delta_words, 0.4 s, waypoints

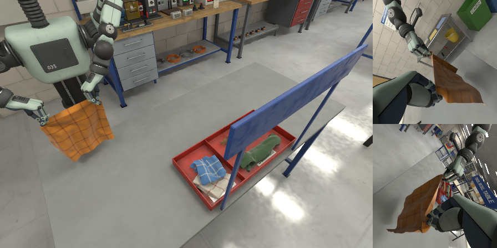R -528 483 489, 7 99 -12, 93 -2 36, 0, tips 11 35 104, 18 43 106, 2 40 105, -11 38 102. L -370 483 598, 7 99 -12, 64 5 77, 0, tips 11 -37 104, 18 -39 104, 3 -37 105, -11 -38 102. Base. Camera 770, -1 72 69, 100 1 0

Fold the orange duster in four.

R right 0t505528485i498482491m503492495r500500500 L right 0t505475486i497516491m502507496r500499500 B500500500
